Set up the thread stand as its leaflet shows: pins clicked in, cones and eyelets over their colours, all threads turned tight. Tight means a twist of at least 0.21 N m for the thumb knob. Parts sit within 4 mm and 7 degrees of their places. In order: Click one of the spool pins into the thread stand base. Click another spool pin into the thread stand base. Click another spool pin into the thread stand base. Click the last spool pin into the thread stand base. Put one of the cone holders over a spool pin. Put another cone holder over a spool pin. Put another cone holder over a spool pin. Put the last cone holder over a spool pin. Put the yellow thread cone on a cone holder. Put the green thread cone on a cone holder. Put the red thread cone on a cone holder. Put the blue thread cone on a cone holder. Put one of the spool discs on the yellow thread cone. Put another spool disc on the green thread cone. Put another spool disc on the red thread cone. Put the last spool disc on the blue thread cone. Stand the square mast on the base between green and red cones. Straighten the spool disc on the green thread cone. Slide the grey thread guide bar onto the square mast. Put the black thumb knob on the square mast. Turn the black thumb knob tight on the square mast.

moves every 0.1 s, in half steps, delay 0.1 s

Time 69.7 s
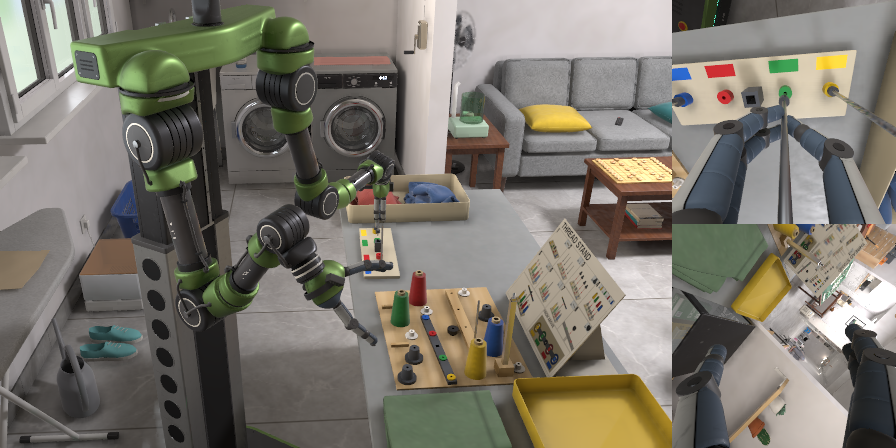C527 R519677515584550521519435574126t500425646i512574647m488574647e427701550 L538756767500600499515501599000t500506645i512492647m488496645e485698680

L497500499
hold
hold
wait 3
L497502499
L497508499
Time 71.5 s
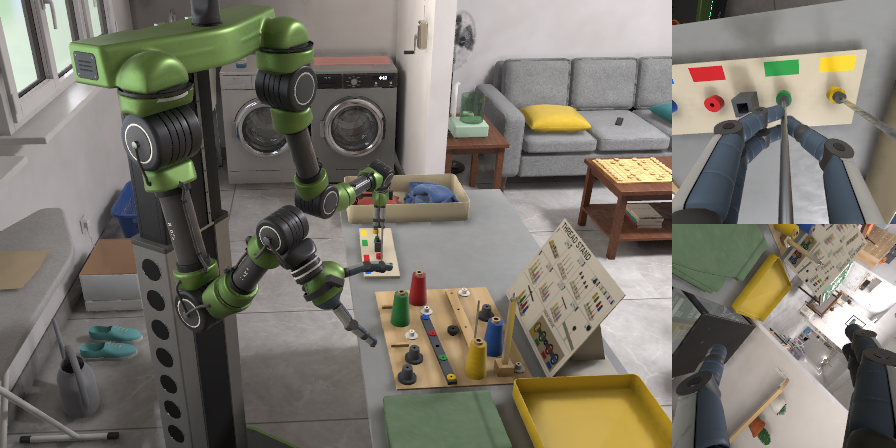C527 R519677514584549521519435574126t500425646i512574647m488574647e427700550 L538763768500600500515500599000t500505645i512492647m488496645e486697681

L497510499
L497498499
L497494499
hold
hold
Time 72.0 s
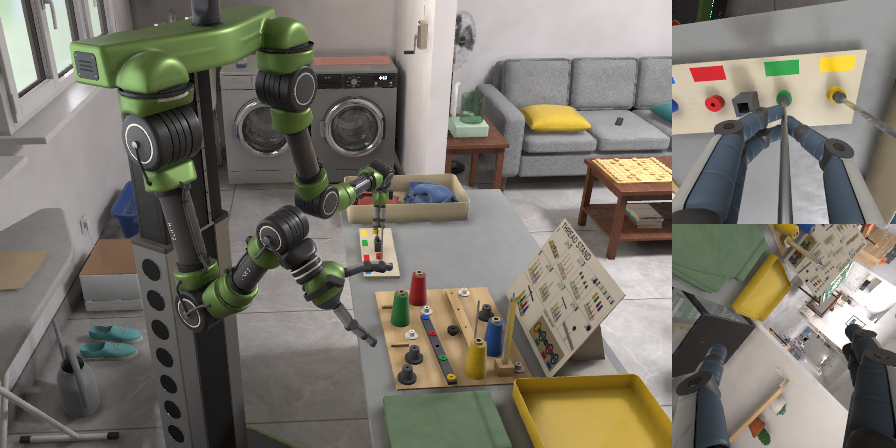C527 R519677514584550521519435574126t500425646i512574647m488574647e427701550 L538762767500600500515500599000t500505645i512492648m488496645e485698680

hold
Lt500494497i500507497m500501499
Lt500498499i500502499
Lt500501500i500499500m500499500
Lt500502500i500498500m500498500
L496498499t500503500i500497500m500496501
Lt500504500i500496500m500495501
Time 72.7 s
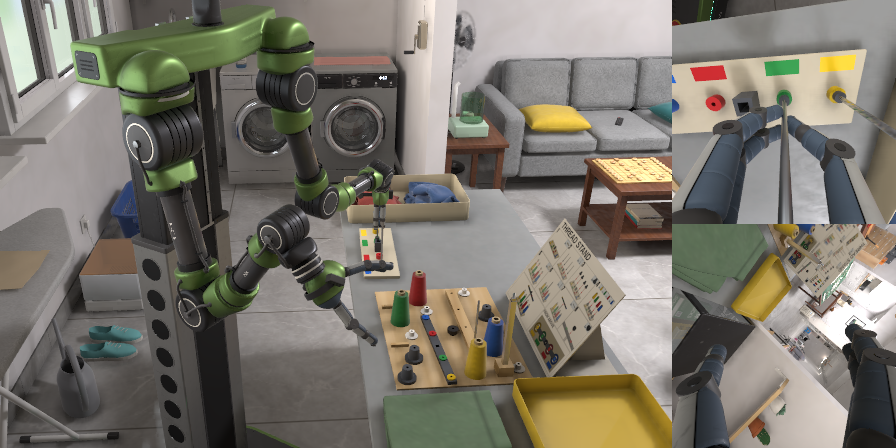C527 R519677515584550521519435574126t500425646i512574647m488574647e428701550 L538762767500600500515500599000t500507645i512490648m488495645e485698680

Lt500509500i500494499m500492501
Lm500493501
Lt500505500i500497499m500495501
Lm500497500
Lm500498500
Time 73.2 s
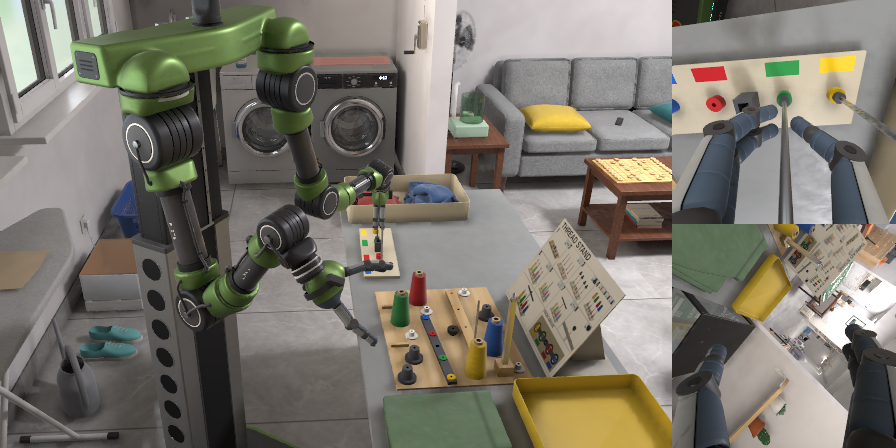C527 R519677515584550521519435574126t500425646i512574647m488574647e427701550 L538762767500600500515500599014t500517645i512484647m488486646e485698680

Li500501500
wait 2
L497482499t500502500i500498500m500497500
L497462499i500497500
L498432501t500502500
L498408501
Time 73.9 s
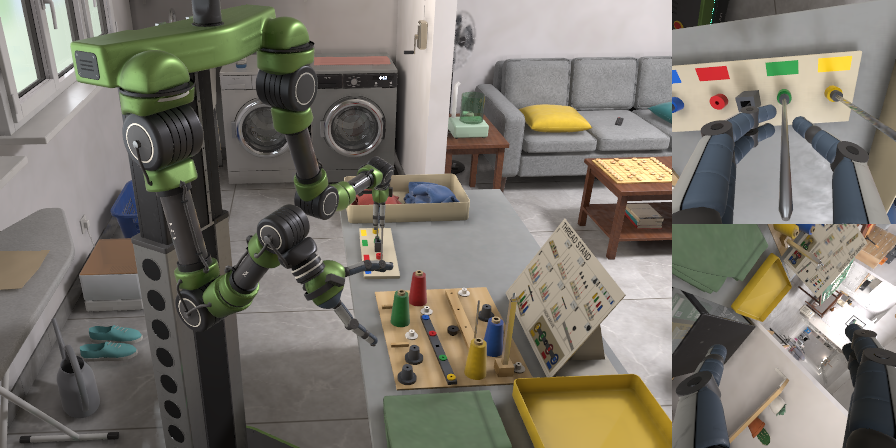C527 R519677515584550521519435574126t500425646i512574647m488574647e427701550 L538758767500600500515500599018t500518645i512483647m488482646e485698680

L497392499
L500390494
L509402470500502500500
L520420440
L531448407500504500500
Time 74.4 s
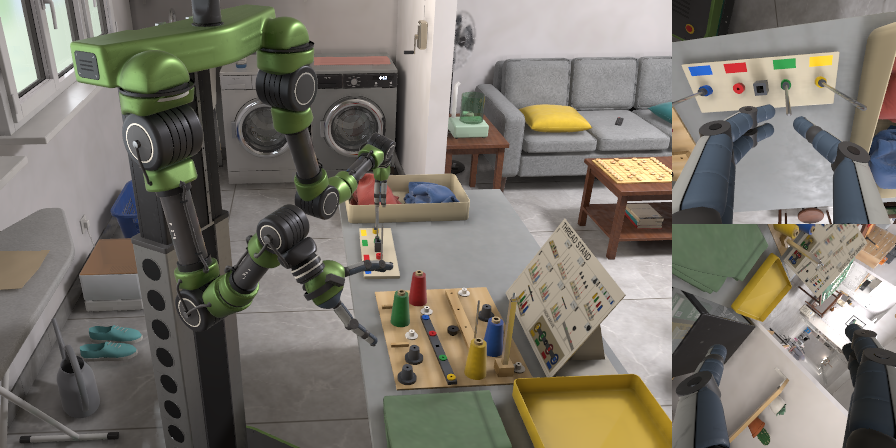C527 R519677515584550521519435574126t500425646i512574647m488574647e427701550 L539737765500600500516500599020t500519645i512482647m488482646e485698680

L539470387
L544486375498504501500
L545494372498504501500
L544496371498504501500
L545498372498504501500
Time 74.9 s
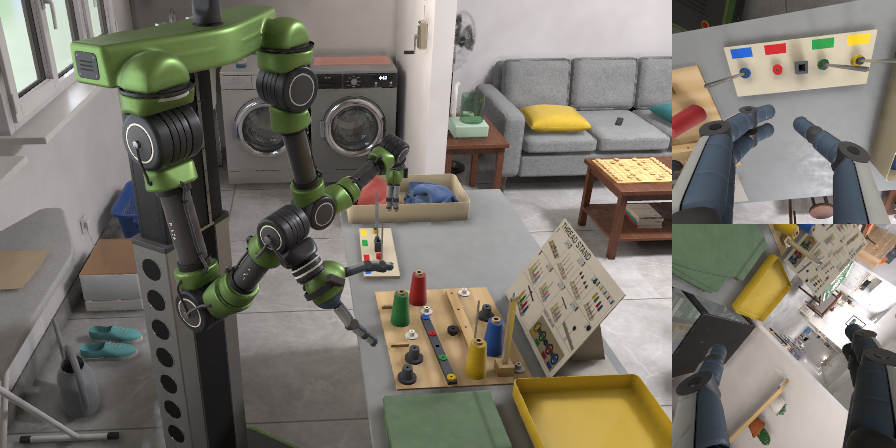C527 R519677514584550521519435574126t500425646i512574647m488574647e427701550 L548732740500600501518499598020t500519645i512482647m488482646e483700670

L545498372498504501500
L545498372498504501500
L545496372499504498500
L545496372499504498500
L545498372499504498500
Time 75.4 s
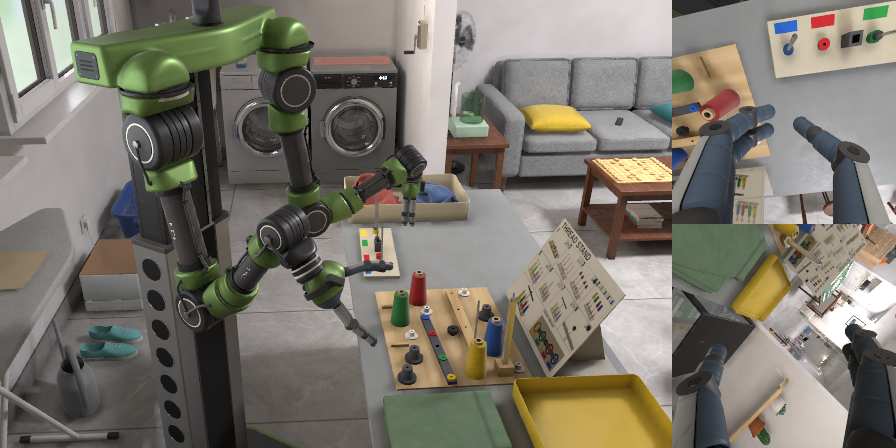C527 R519677514584550521519435574126t500425646i512574647m488574647e427701550 L559731712500600501521499598020t500519645i512482647m488482646e480702662

L547498372498506501500
L545498372
L547496372498504501500
L545496372497504499500
L545496372497504499500
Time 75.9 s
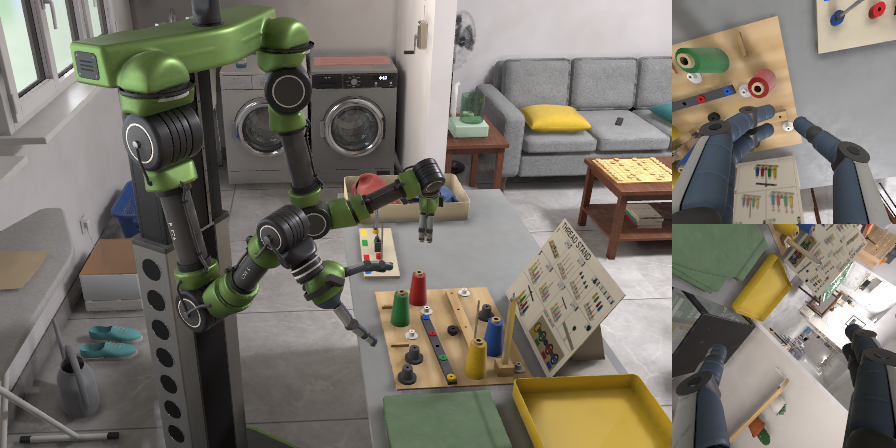C527 R519677514584550521519435574126t500425646i512574647m488574647e427701550 L569731684500600501524499597020t500519645i512482647m488482646e482701658

L545496372497504499500
L545496372498504501500
L547496372500504500500
L548496374500504500500
L545498372497506499500
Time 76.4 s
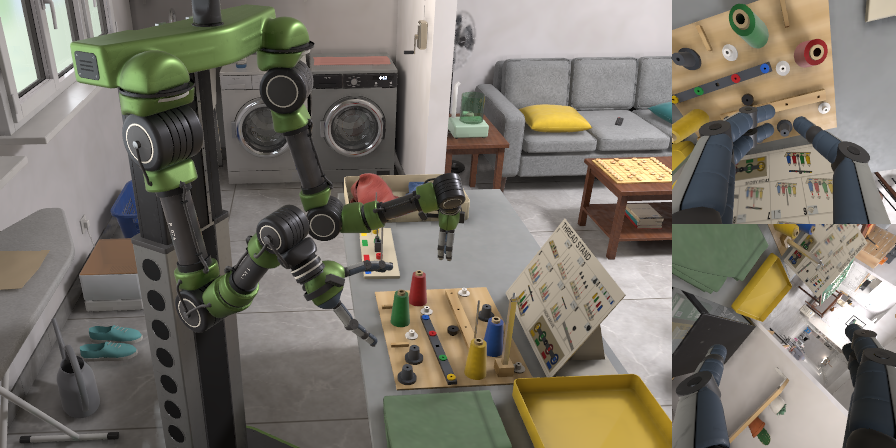C527 R519677514584550521519435574126t500425646i512574647m488574647e427701550 L579730656500600501527499596020t500519645i512482647m488482646e492699653

L545496372
L545496372497504499500
L546498374500504500500
L544504377500504500500
L541512385500504500500
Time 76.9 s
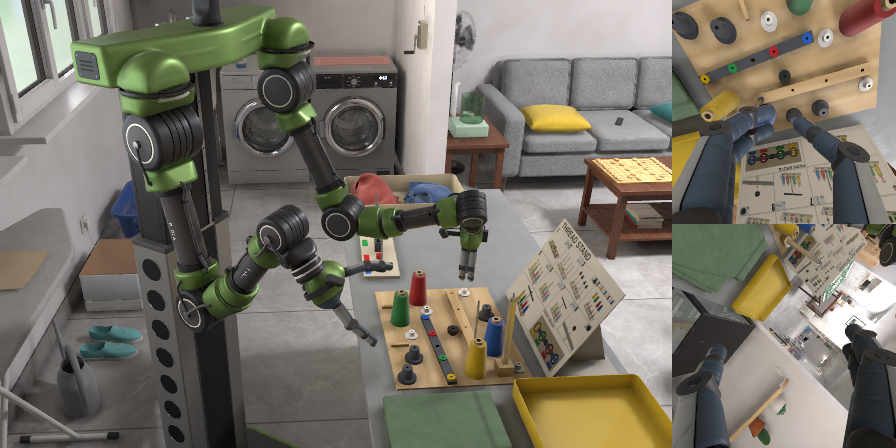C527 R519677514584550521519435574126t500425646i512574647m488574647e427701551 L590730628500600501531499595020t500519645i512482647m488482646e504694643

L531520411
L519526445497502499500
L509520476
hold
hold
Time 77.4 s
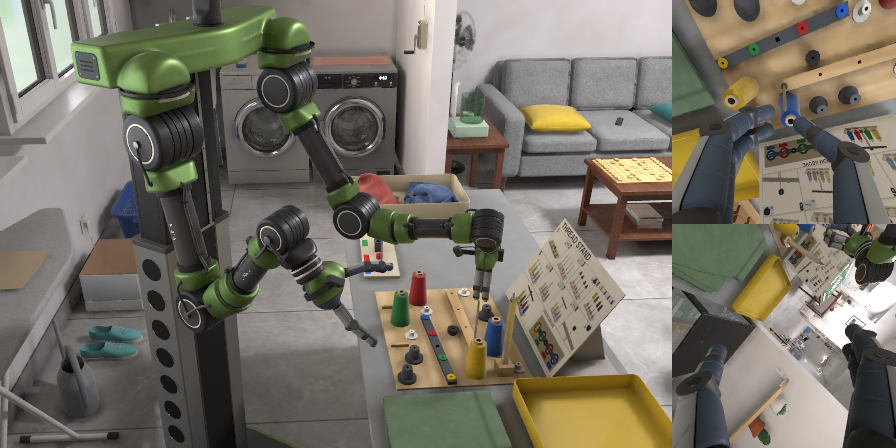C527 R519677514584550521519435574126t500425646i512574647m488574647e427701551 L595735613500600500532500595020t500519645i512482647m488482646e512689635

hold
hold
hold
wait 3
L499498503
hold
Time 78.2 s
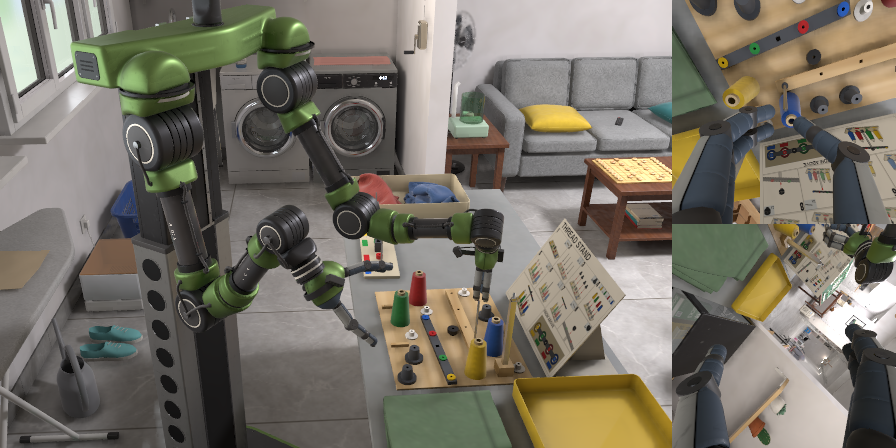C527 R519677514584549521519435574126t500425646i512574647m488574647e427701551 L595735613500600500532500595020t500519645i512482647m488482646e512689635

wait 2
L498512501
L499528503
L497556503
L497578503
L496596501
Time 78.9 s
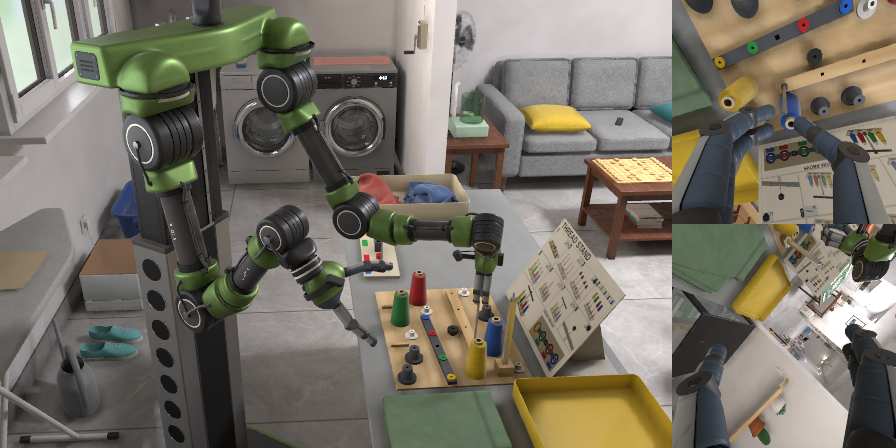C527 R519677514584549521519435574126t500425646i512574647m488574647e427701551 L595739613500600500532500595020t500519645i512482647m488482646e512689635

L498600501
L498590501
L498574501
L498554501
L498536501
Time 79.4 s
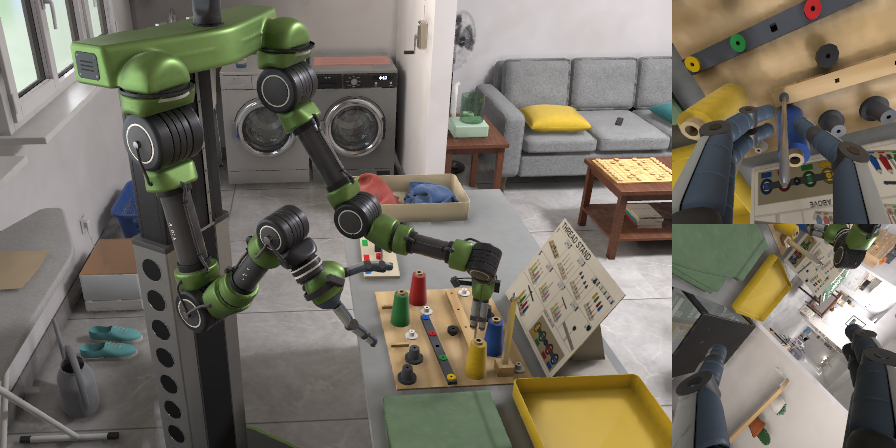C527 R519677514584550521519435574126t500425646i512574647m488574647e427701551 L595760613500600500532500595020t500519645i512482647m488482646e513688634

L498518501
hold
hold
hold
hold
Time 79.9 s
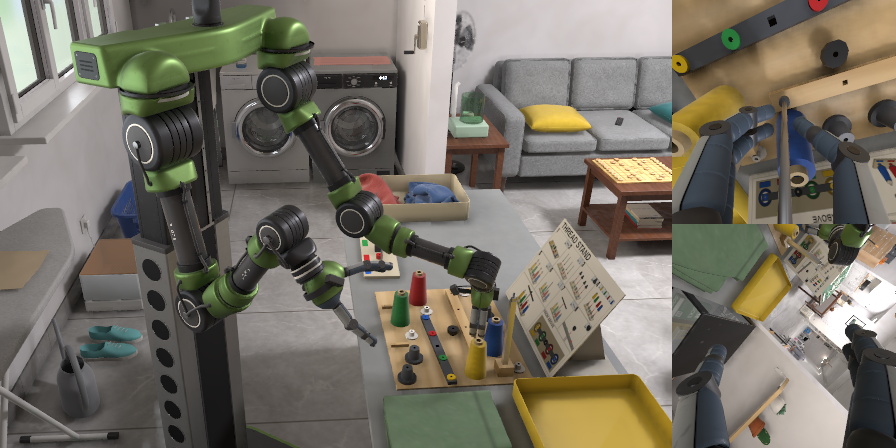C527 R519677514584549521519435574126t500425646i512574647m488574647e427701551 L595764613500600500532500595020t500519645i512482647m488482646e514687634

Lt500495500i500505500m500504500
hold
Lt500495500i500505500m500504500
Lt500495500i500505500m500505500
Lt500495500i500505500
Lt500495500i500505500m500505500
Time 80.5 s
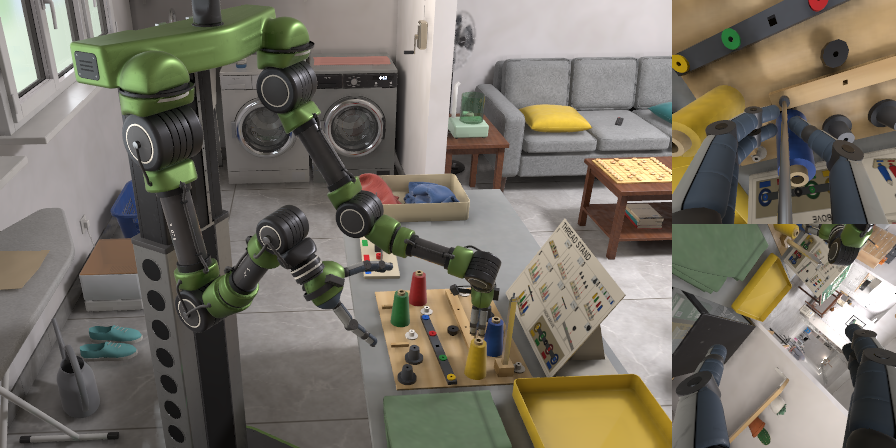C527 R519677514584549521519435574126t500425646i512574647m488574647e427701551 L596764613500600500532500595009t500513645i512487647m488487646e514687634

Lt500495500i500505500m500505500
Lt500495500i500506500m500505500
Lt500501500i500501499m500505500
Lt500498498i500503498m500501499
Lt500494497i500506497m500502498
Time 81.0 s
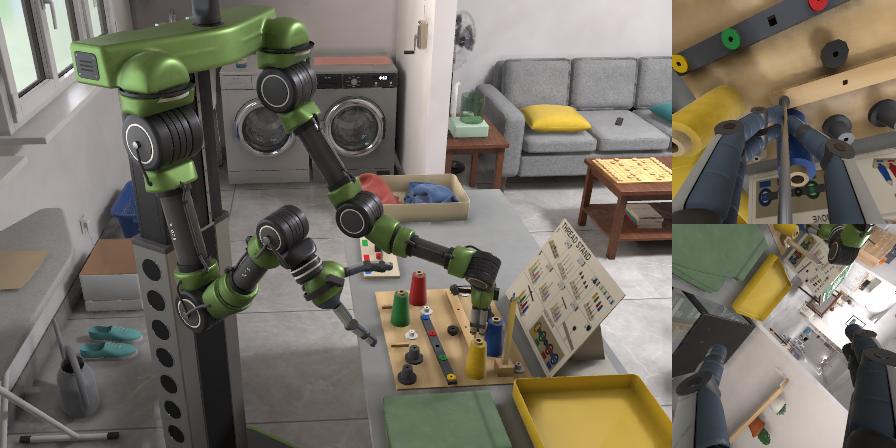C527 R519677514584549521519435574126t500425646i512574647m488574647e427701551 L596764613500600500532500595000t500508646i512492648m488494647e514687634

Lt500491496i500508497m500503498
hold
Li500508497
L496492501m500502499
L496476501
L497448503t500495498i500507497m500501500
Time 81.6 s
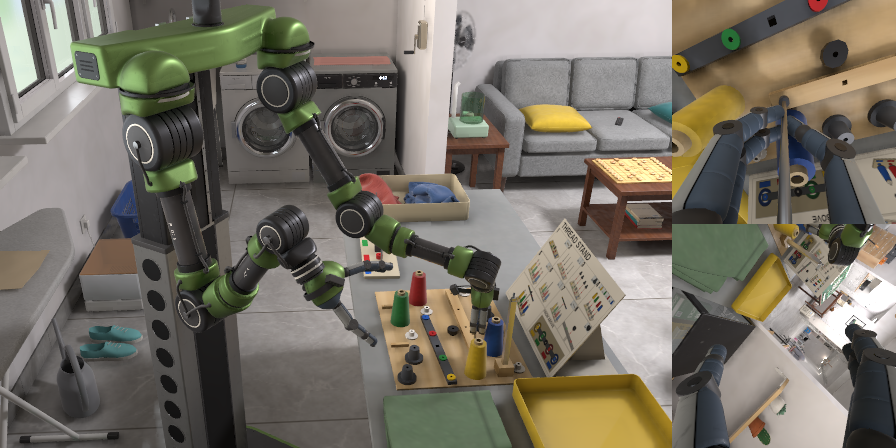C527 R519677514584550521519435574126t500425646i512574647m488574647e427701551 L595764613500600500532500595000t500506645i512492647m488496645e514687634

L497418503t500497499i500505498m500499501
L495402523t500498499m500498500
L491404554t500497499m500499500
L487424591t500496498i500506497m500500499
L483450618t500495498m500501500
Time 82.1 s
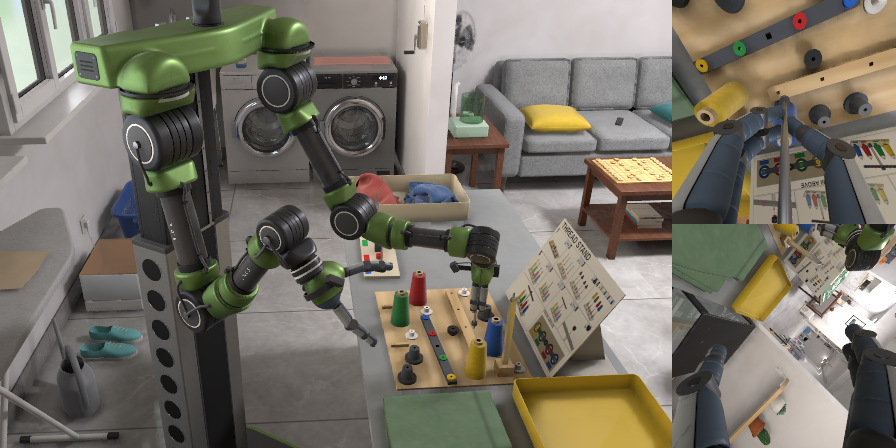C527 R519677514584549521519435574126t500425646i512574647m488574647e427701551 L595747618500600500532500595000t500507645i512492647m488495645e510690637

L482472631t500494497i500507497m500502499
L481488636t500493497i500508497
L482496637m500503499
L479500636t500495498i500507497m500501500
L479500636t500498499i500506498m500499501
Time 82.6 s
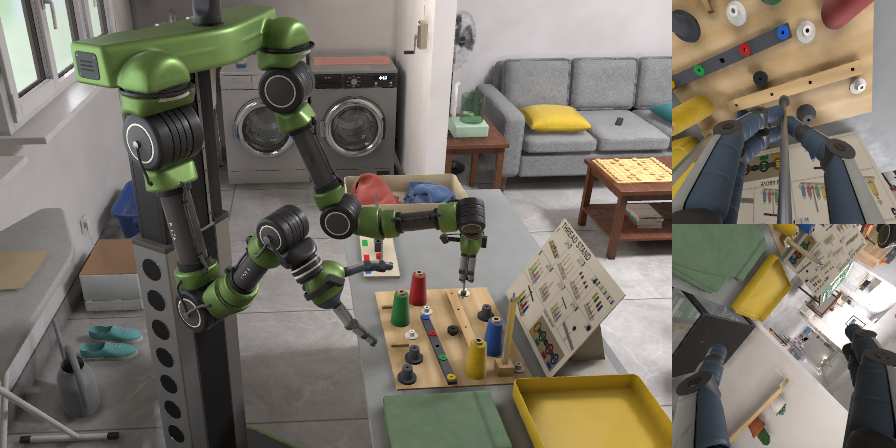C527 R519677514584549521519435574126t500425646i512574647m488574647e427701551 L591742647500600499532501595000t500506645i512492647m488496645e502696648

L479500636i500505498m500498501
L477502637
L475502636
L472502634
L470500633
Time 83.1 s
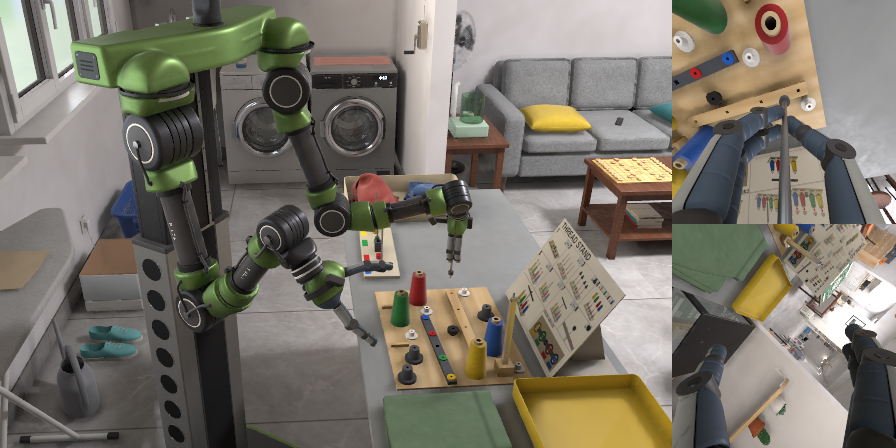C527 R519677514584549521519435574126t500425646i512574647m488574647e427701550 L587742676500600499532501595000t500507645i512492647m488494645e496698657

L465502633
L463500631t500497499
L456500629t500498499
L451500627
L441502624
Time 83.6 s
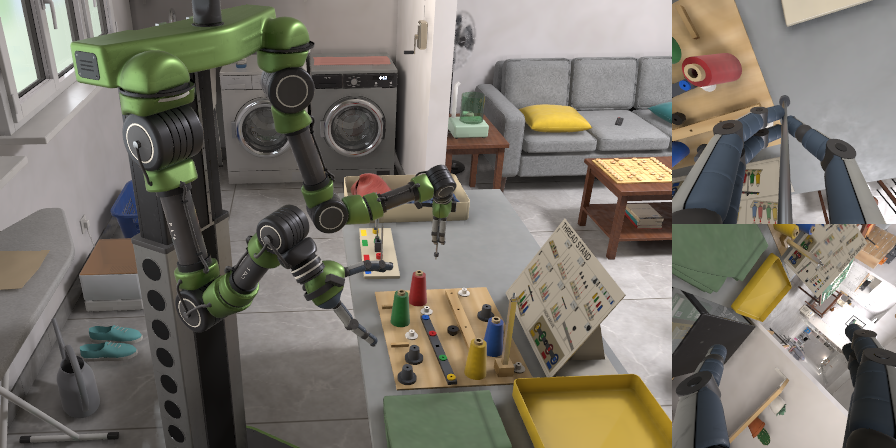C527 R519677514584550521519435574126t500425646i512574647m488574647e427701550 L580743705500600499532501595000t500507645i512492647m488494645e493699663

L430502617t500497499
L414502606
L397500588
L386504573
L377510559
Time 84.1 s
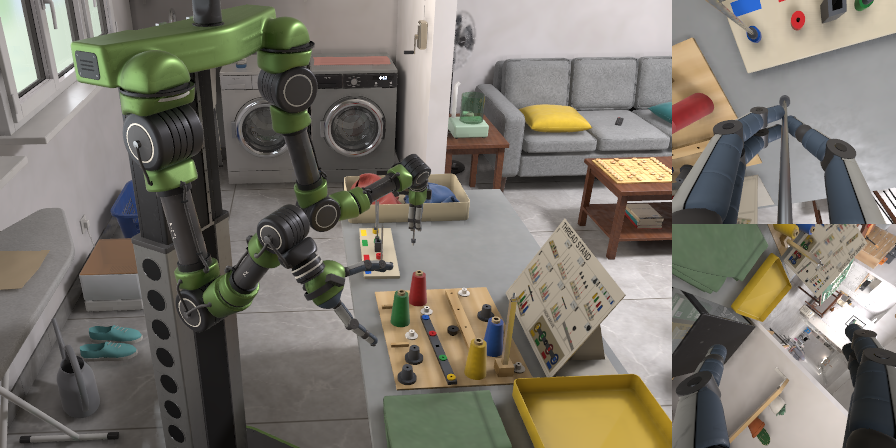C527 R519677515584550521519435574126t500425646i512574647m488574647e427701550 L563744729500600499532501595000t500507645i512492647m488494645e486700667

L380526550
L390546542
L414558534
L448558520
L475544508
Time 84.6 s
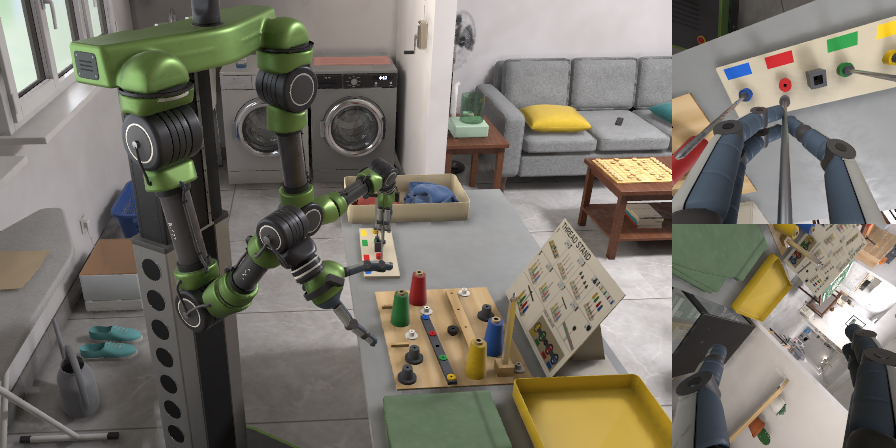C527 R519677514584549521519435574126t500425646i512574647m488574647e427701550 L540752739500600499532500595000t500507645i512492647m488494645e474702662

L490524501
hold
L498500501
hold
hold
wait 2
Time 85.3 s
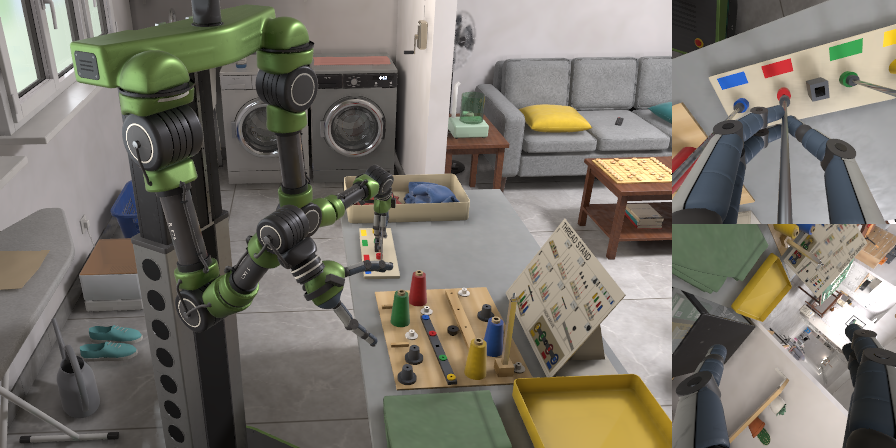C527 R519677514584550521519435574126t500425646i512574647m488574647e427701550 L538757740500600500532500595000t500507645i512492647m488494645e473702661

hold
L497502499
L499508496
L499512496
L497514499
L498514501
L498514501
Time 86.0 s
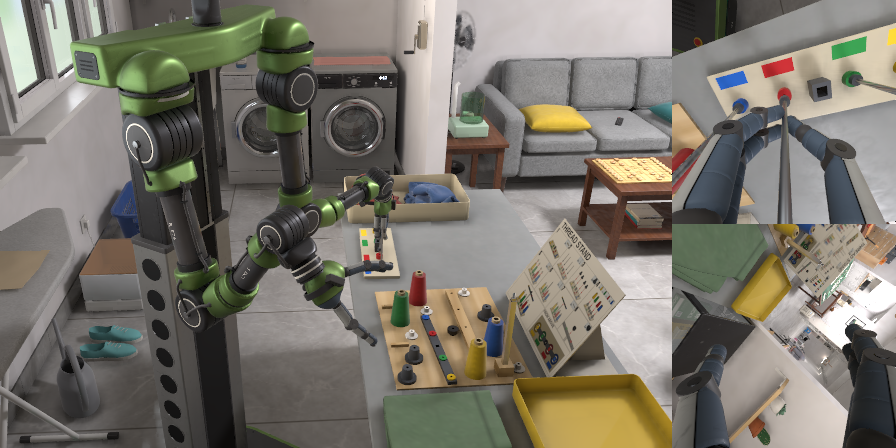C527 R519677514584550521519435574126t500425646i512574647m488574647e427701550 L539758739500600500532500595000t500507645i512492647m488494645e473702661

L498518501
L497526499
L497534499i500506498m500501500
L497534499t500496498i500507497
L497530499m500502499
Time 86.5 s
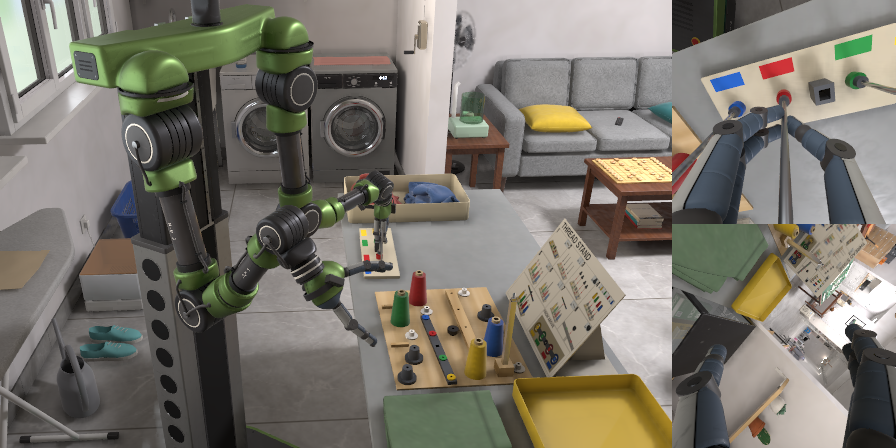C527 R519677514584549521519435574126t500425646i512574647m488574647e427701550 L539762740500600500532500595000t500507645i512492647m488494646e473702661

L497522499t500494497
L497510499t500494497i500508497m500503498
L497496499
L497494499t500494497m500502499
hold
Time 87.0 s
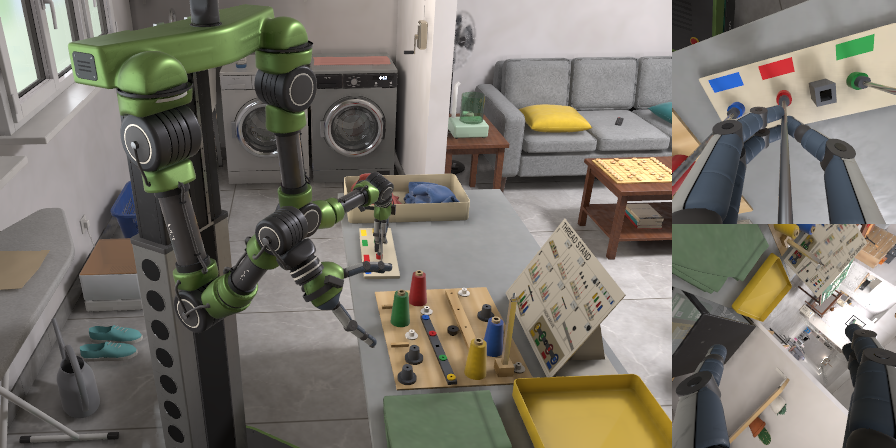C527 R519677514584549521519435574126t500425646i512574647m488574647e427701550 L539762739500600500532500595000t500506644i512492647m488496644e473702661

Lt500495498i500507497m500501500
Lt500497499i500505498m500499501
Lt500498500m500498501
Li500504498
Lt500497499
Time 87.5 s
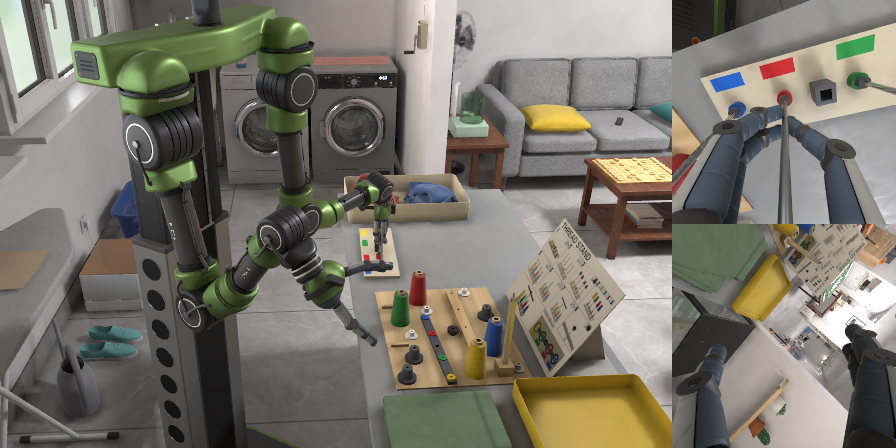C527 R519677514584550521519435574126t500425646i512574647m488574647e428701550 L539762739500600500532500595000t500507645i512492647m488494645e473702661

Lt500498499i500502499
Lt500500499i500501500m500501500
Lt500502500i500499500m500499500
Lt500503500i500497500m500497500
Lt500504500i500496500m500496500
Lt500508500i500494500m500493500
Lm500493501
hold
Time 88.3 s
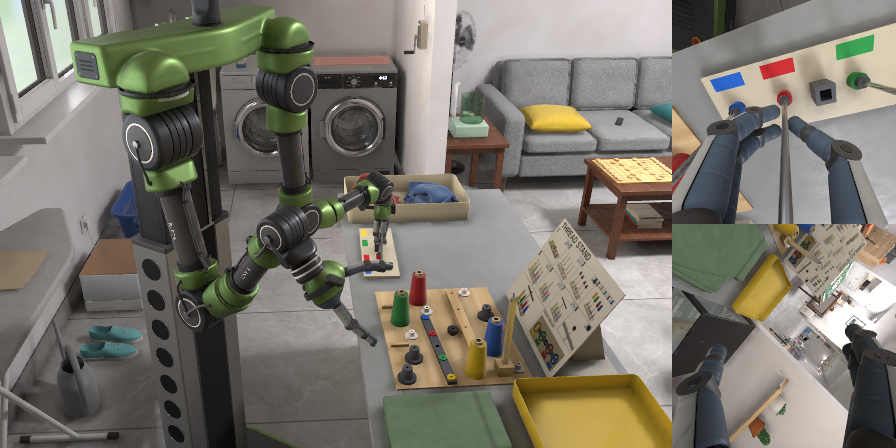C527 R519677514584550521519435574126t500425646i512574647m488574647e427701550 L539762739500600500532500595009t500514645i512486647m488489646e473702661

hold
hold
Lm500499500
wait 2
L498484501t500508500i500492499m500491500
L498464501t500511500i500489499m500489500
L498434501
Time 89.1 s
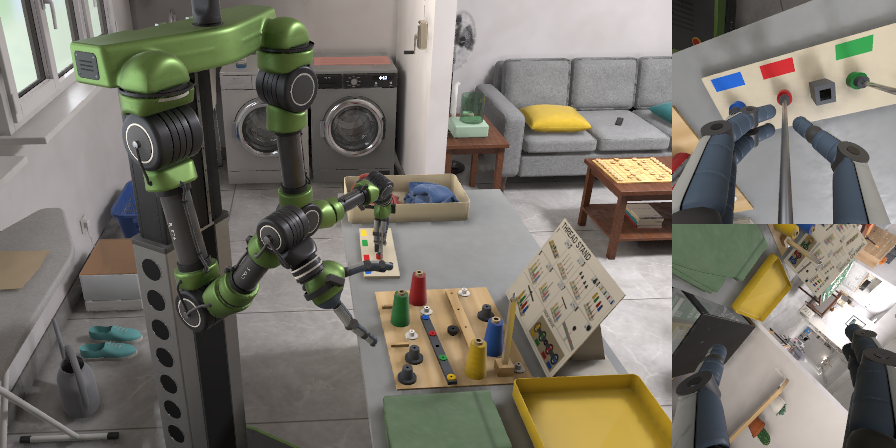C527 R519677514584550521519435574126t500425646i512574647m488574647e427701550 L539762739500600500532500595018t500518645i512483647m488483646e473702661

L497410499i500495500m500495500
L497394499
L497390497
L499392484
L498400463497496499500
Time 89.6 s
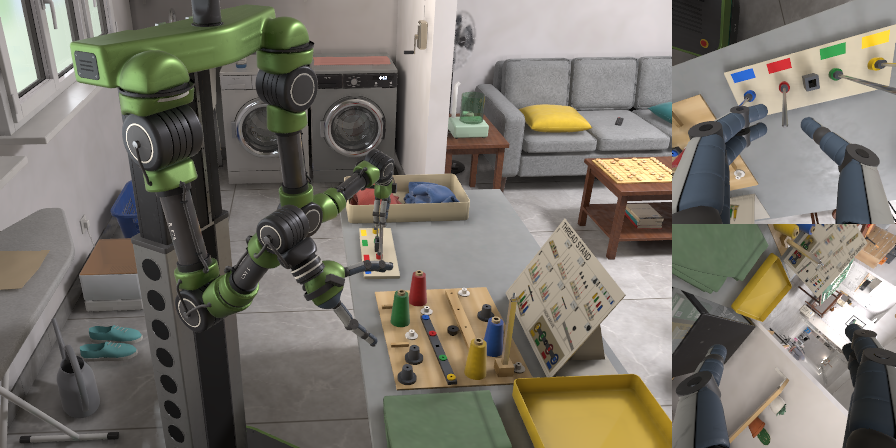C527 R519677514584550521519435574126t500425646i512574647m488574647e427701550 L538741739500600500532500595036t500528645i512474646m488474646e473702662

L501428428494492496500
L500464396491490492500
L501498375489490491500
L501514368489490493500
L503524368490492495500
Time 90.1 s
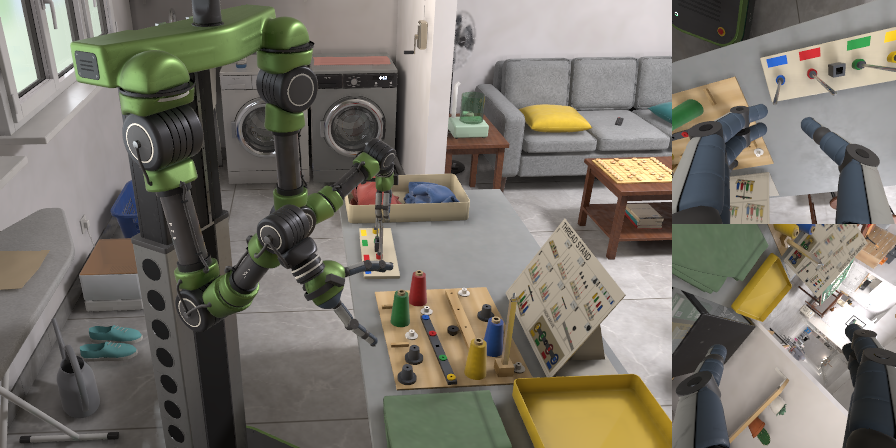C527 R519677514584550521519435574126t500425646i512574647m488574647e427701550 L539730720505600496527503596036t500528645i512474646m488474646e469702657

L503528368490496495500
L504530370490500495500
L502528370490502497500
L504528370490506497500
L504528370493508498500
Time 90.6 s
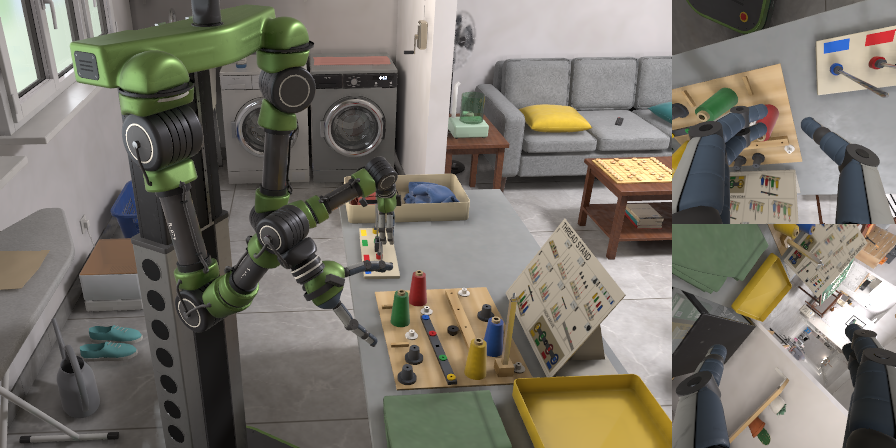C527 R519677514584550521519435574126t500425646i512574647m488574647e427701550 L540736691508599490525508596036t500528645i512474646m488474646e455701651

L504528370495512498500
L504528370497514497500
L504530370496514495500
L504530370496516495500
L503530368497516492500
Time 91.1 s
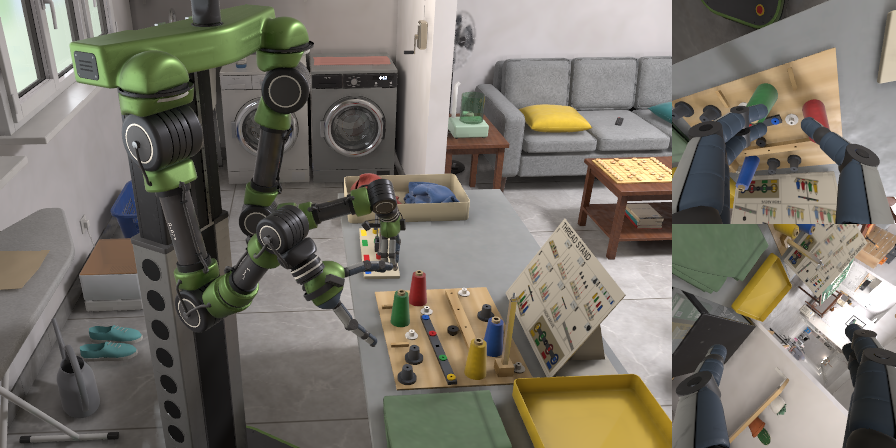C527 R519677514584550521519435574126t500425646i512574647m488574647e427701550 L541743663509599487534509594036t500528645i512474646m488474646e446700657

L503530368497516492500
L503528368497516491500
L505528367497514491500
L505528367498512488500
L505528367498510488500
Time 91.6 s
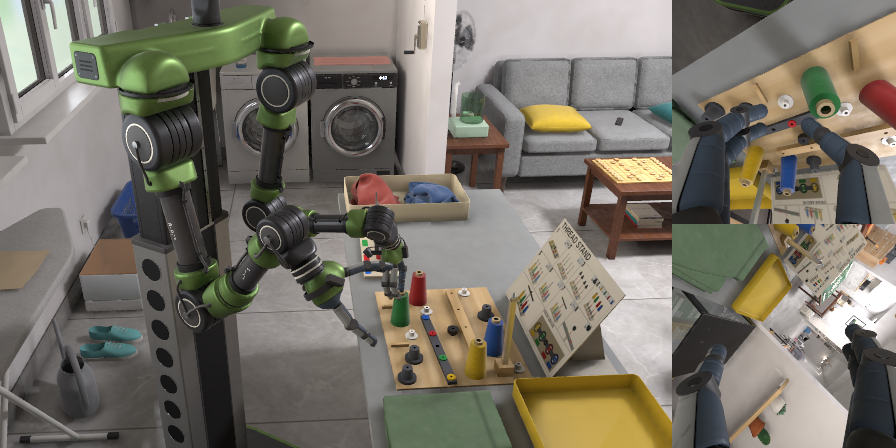C527 R519677514584550521519435574126t500425646i512574647m488574647e427701550 L542749634514598485544507589036t500528645i512474646m488474646e449700665

L503530368497508486500
L503528368497506486500
L503528368497504484500
L504528370497502484500
L503534374497500486500
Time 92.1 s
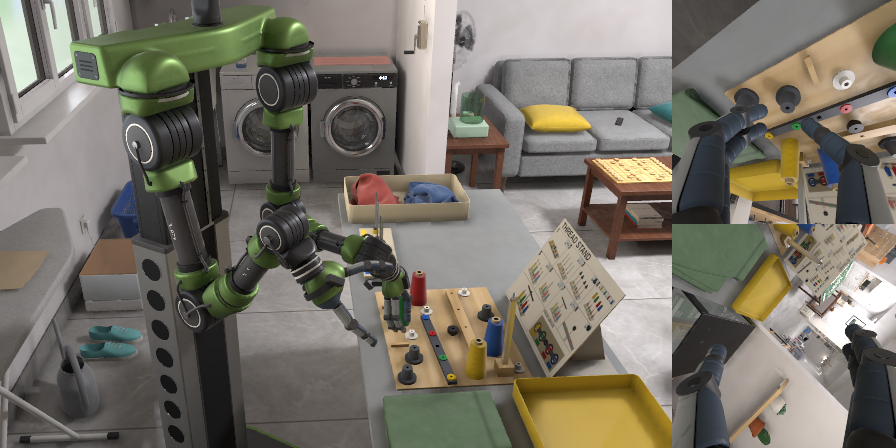C527 R519677514584550521519435574126t500425646i512574647m488574647e427701550 L544755605524596484549503587036t500528645i512474646m488474646e462702663

L503540385497498486500
L500542415
L500538449498500494500
L497526480
hold
